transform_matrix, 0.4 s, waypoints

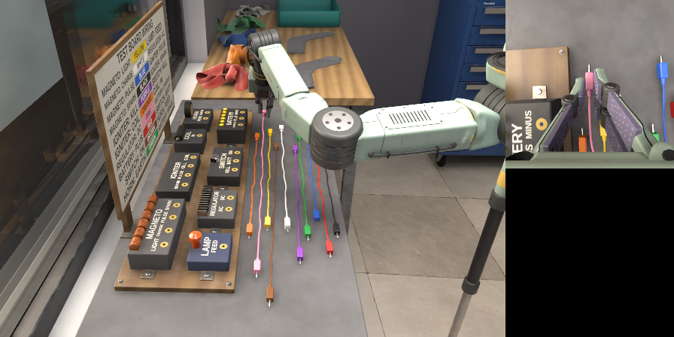R 726 -363 53, 2 -47 -88, -100 5 -5, 11. Base. Camera 697 854 594, 5 -85 -52, -100 -4 -2
matrix: -0.071 -0.997 0.018 0.726 -0.881 0.054 -0.471 -0.363 0.468 -0.049 -0.882 0.053; gripper: 0.011
base: 0.000 0.000 0.000

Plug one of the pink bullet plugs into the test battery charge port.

matrix: -0.309 -0.941 0.136 0.733 -0.944 0.286 -0.161 -0.351 0.113 -0.178 -0.977 0.094; gripper: 0.000
